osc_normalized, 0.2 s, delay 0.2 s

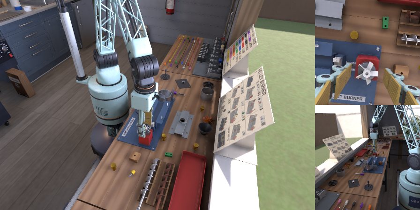R -430 -468 123, 0 0 -100, -100 2 0, 77. Base. Camera -1009 -691 823, 72 20 -66, 30 -95 3

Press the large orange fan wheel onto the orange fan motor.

[0.066, -0.067, 0.085, 0.000, 0.000, 0.000, 0.13, 0.000, 0.000, 0.000]
